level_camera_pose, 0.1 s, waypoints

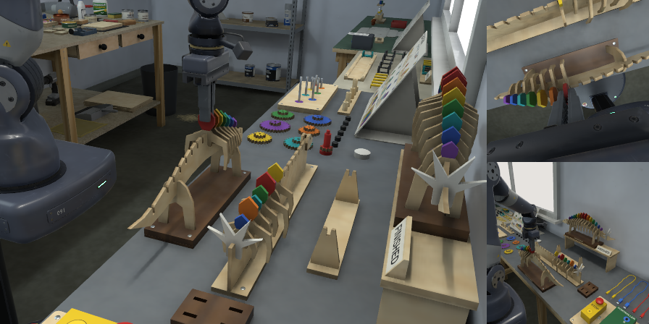R -61 295 864, 0 100 0, -34 0 -94, 5. Base. Camera 491, 2 42 91, 100 -4 0
R485574466500600500466500406005 B500500500

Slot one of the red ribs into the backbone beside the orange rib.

R485574466500600500465500406015
